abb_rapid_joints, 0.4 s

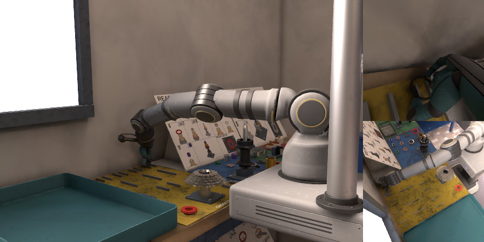R joints -20 83 -52 40 20 47 62, 695 -58 806, 4 -2 -100, 56 -83 4, 30, tips 12 10 91, 13 69 92, 6 36 62. Torso joints 531. Camera -255 859 1147, 64 -76 -13, -77 -64 -1
MoveAbsJ [-19.7,82.8,-51.8,40.1,19.6,46.9,62.4], vmax, fine, tool0;
g_MoveTo 30.2;
Set_thumb [12.5,9.8,90.9];
Set_index [13.2,68.7,91.9];
Set_middle [5.6,36.5,62.2];
Set_torso [531.1];

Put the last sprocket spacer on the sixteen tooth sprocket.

MoveAbsJ [-19.8,82.8,-51.8,40.2,19.6,46.8,62.4], vmax, fine, tool0;
g_MoveTo 22.4;
Set_thumb [13.3,15.7,90.9];
Set_index [13.2,63.5,91.9];
Set_middle [5.6,36.6,61.7];
